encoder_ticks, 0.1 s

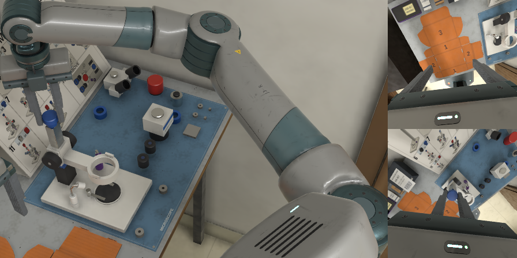R joints 93 33 -81 74 89 -101 86, 724 -252 1047, 0 0 -100, -70 -71 0, 32. L joints 97 19 -78 95 -82 103 -102, 589 32 1092, 0 0 -100, 0 -100 0, 128. Torso joints 698. Base. Camera 31 258 1969, 35 -54 -77, -84 -55 0
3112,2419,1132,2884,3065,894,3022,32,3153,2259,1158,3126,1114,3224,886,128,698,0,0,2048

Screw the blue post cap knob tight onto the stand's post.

3112,2419,1132,2883,3065,893,3032,48,3153,2258,1158,3126,1114,3224,886,128,698,0,0,2048
